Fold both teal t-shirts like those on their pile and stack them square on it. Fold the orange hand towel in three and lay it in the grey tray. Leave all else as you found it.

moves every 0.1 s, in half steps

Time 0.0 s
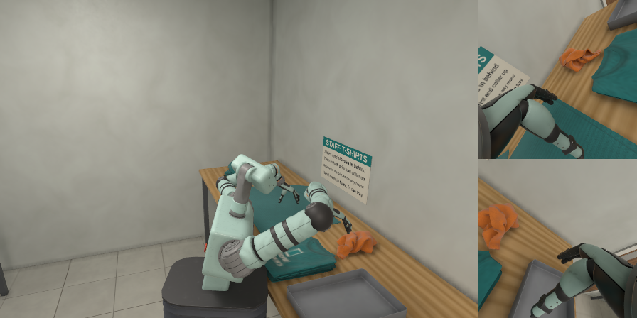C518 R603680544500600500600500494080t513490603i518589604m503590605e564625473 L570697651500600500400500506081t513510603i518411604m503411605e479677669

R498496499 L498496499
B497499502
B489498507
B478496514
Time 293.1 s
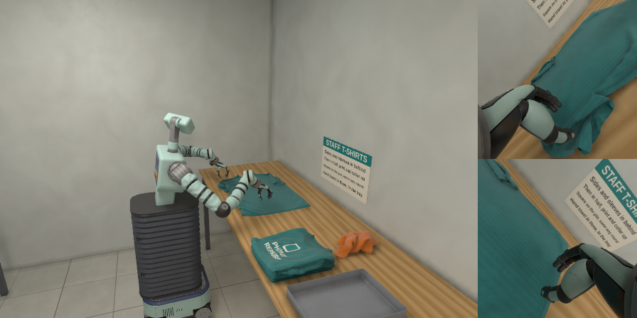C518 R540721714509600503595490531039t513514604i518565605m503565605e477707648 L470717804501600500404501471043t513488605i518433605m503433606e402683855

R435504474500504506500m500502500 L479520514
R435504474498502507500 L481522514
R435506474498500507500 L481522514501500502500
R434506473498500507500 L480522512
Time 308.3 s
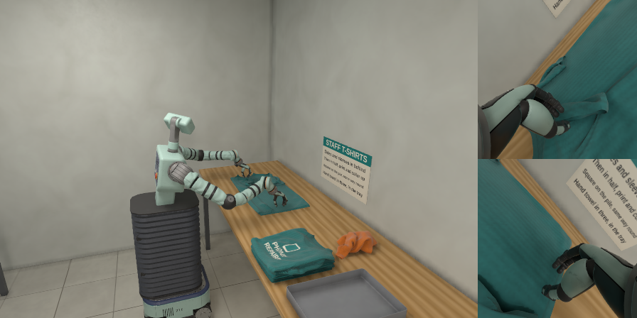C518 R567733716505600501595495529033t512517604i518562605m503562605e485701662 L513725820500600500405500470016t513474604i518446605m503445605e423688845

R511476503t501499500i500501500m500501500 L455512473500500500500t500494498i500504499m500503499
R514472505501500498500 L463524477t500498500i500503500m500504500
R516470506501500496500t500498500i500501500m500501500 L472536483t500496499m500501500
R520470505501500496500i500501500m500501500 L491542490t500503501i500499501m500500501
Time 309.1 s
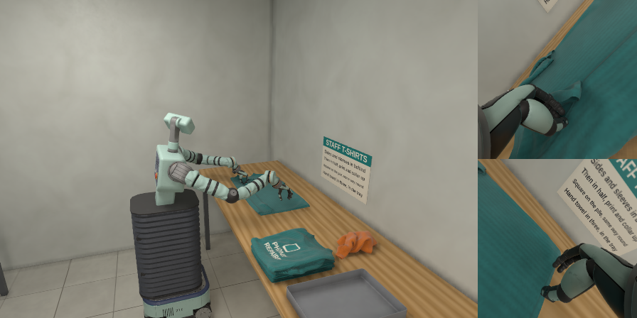C518 R575723719509600503595491530037t513515604i518564605m503564605e490694668 L511737816499600500405499470004t514468603i517452604m504449604e421695842

R509490502 L551496511t499505502i500497502m500500501
R509492502 L549496511t500500501i500499500
R507492502499500498500t500499500m500501500 L549496513t500496499i500502499m500501499
R507492502 L549496513t500503500i500499500m500499500
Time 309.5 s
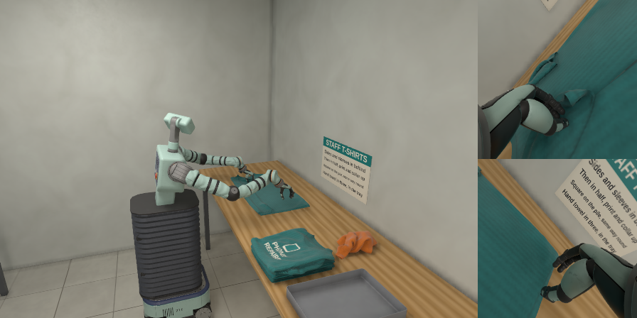C518 R578722719510600503595490530038t512514604i518565605m503565605e491692670 L523737819499600500405499470006t513469604i517451604m504450605e430693837

R507492502501500498500i500501500 L549494511t500504501m500499500
R507494502 L551494511m500499501
R507494502 L551494511
R506494500499502498500 L551494513
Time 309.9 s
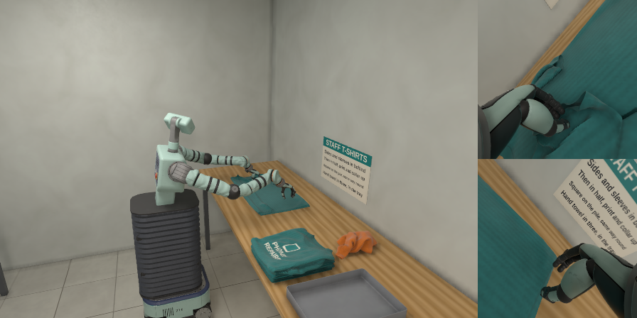C518 R580722720510599504595489529039t512513604i518565605m503566605e491690672 L534737822499600499405499470011t513472605i518450605m504449605e439691830

R504494501t500499500i500501500m500501500 L549492513t500501500i500498500m500499500
R504494501501500498500 L545486512
R505494503 L541476512501500496500t500502500i500497500m500497500
R502494501499500498500 L531462508502500493500t500503500i500497500m500497500
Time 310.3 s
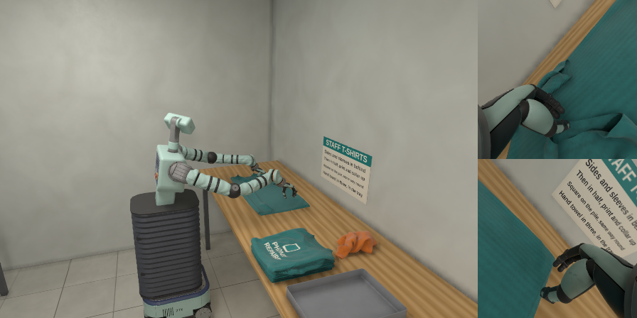C518 R582721721512599504595488529041t512513604i518566605m503566605e492688673 L545735825500600499405500470013t513473605i518448605m503448605e448685820

R501496502499500498500t500499500 L522452506504500493500
R501494502 L516446506502500493500t500505500i500496500m500496500
R500494500501500498500 L509446504502500493500t500503500i500498500m500498500
L502456501502500493500t500504500i500496500m500496500
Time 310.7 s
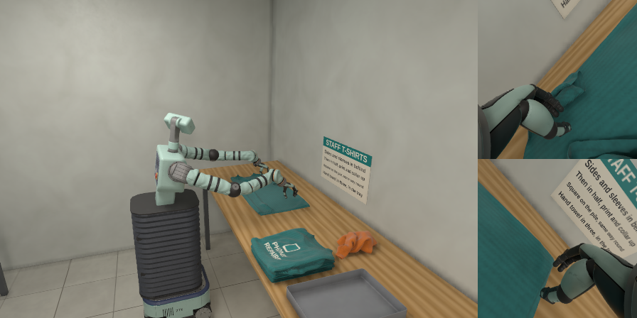C518 R583721721513599504595487529041t512512604i518566605m503566605e492688674 L550726826504600501405504470020t513477605i518444605m503444605e451679818

L500470500
L498484499
hold
hold
